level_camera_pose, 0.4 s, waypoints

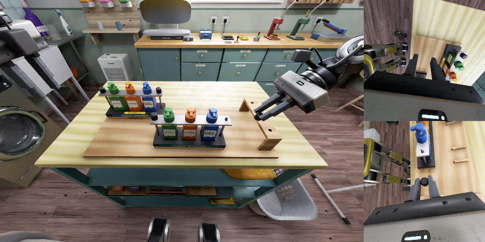R 240 245 270, -66 75 -8, -11 1 99, 20. L -325 153 257, 0 100 0, 6 0 100, 32. Base. Head 5 46. Camera 397, 0 72 70, 100 0 0
R560561317434575492489501599020 L419538314500600500506500600032 B500500500 E500500

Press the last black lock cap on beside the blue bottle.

R539557317434574487481501598010
